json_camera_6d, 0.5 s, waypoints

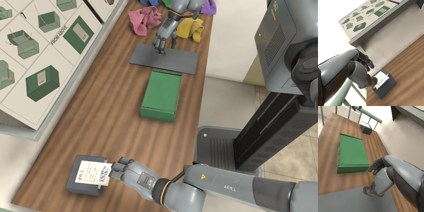R 42 -273 988, 7 60 80, -76 55 -34, 49, tips 17 14 124, 27 79 124, 6 80 124, -16 80 121. L -103 199 634, -56 22 80, 70 63 32, 29, tips 17 -24 124, 26 -69 124, 6 -70 125, -15 -70 121. Base. Camera 808, 2 -56 -83
{"right": {"position": [0.042, -0.273, 0.988], "rotation": [0.647, 0.584, -0.490, -0.759, 0.552, -0.345], "gripper": 0.049, "thumb": [0.017, 0.014, 0.124], "index": [0.027, 0.079, 0.124], "middle": [0.006, 0.080, 0.124], "ring": [-0.016, 0.080, 0.121]}, "left": {"position": [-0.103, 0.199, 0.634], "rotation": [0.435, -0.744, 0.507, 0.703, 0.632, 0.325], "gripper": 0.029, "thumb": [0.017, -0.024, 0.124], "index": [0.026, -0.069, 0.124], "middle": [0.006, -0.070, 0.125], "ring": [-0.015, -0.070, 0.121]}, "base": [0.000, 0.000, 0.000]}

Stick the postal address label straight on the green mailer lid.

{"right": {"position": [0.042, -0.273, 0.988], "rotation": [0.647, 0.584, -0.490, -0.759, 0.552, -0.345], "gripper": 0.049, "thumb": [0.017, 0.014, 0.124], "index": [0.027, 0.080, 0.124], "middle": [0.006, 0.080, 0.124], "ring": [-0.016, 0.080, 0.121]}, "left": {"position": [-0.144, 0.235, 0.712], "rotation": [0.345, -0.776, 0.527, 0.465, 0.630, 0.622], "gripper": 0.029, "thumb": [0.017, -0.024, 0.124], "index": [0.026, -0.069, 0.124], "middle": [0.006, -0.069, 0.125], "ring": [-0.015, -0.069, 0.121]}, "base": [0.000, 0.000, 0.000]}
